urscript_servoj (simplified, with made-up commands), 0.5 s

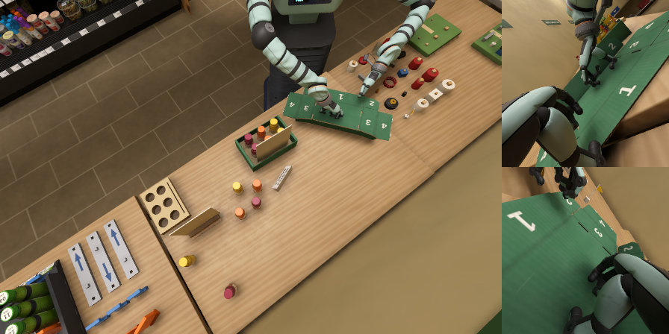R joints 96 19 -106 69 103 -25 11, 529 104 0, 0 0 -100, 42 91 0, 28, tips 13 12 90, 13 67 91, 5 37 63. L joints 5 65 -22 124 45 -30 29, 436 248 22, 32 -21 -92, -79 49 -38, 28, tips 13 -11 90, 13 -68 91, 5 -36 62. Torso joints 220. Base. Camera 1104 -210 956, -32 -6 -95, 0 100 -6
right: servoj([1.6751, 0.3249, -1.8417, 1.2036, 1.8059, -0.4403, 0.1916])
right: rq_move(168)
right: set_thumb([0.013, 0.012, 0.090])
right: set_index([0.013, 0.067, 0.091])
right: set_middle([0.005, 0.037, 0.063])
left: servoj([0.0829, 1.1394, -0.3824, 2.1603, 0.7786, -0.5245, 0.5002])
left: rq_move(165)
left: set_thumb([0.013, -0.011, 0.090])
left: set_index([0.013, -0.068, 0.091])
left: set_middle([0.005, -0.036, 0.062])
set_torso([0.220])
set_base([0.000, 0.000, 0.0000])

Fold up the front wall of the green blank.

right: servoj([1.6443, 0.3066, -1.8297, 1.1629, 1.8176, -0.4480, 0.1531])
right: rq_move(165)
right: set_thumb([0.013, 0.011, 0.090])
right: set_index([0.013, 0.068, 0.091])
left: servoj([0.0964, 1.1404, -0.3947, 2.1438, 0.7886, -0.5215, 0.4922])
left: set_index([0.013, -0.067, 0.091])
set_base([0.000, 0.000, 0.0002])
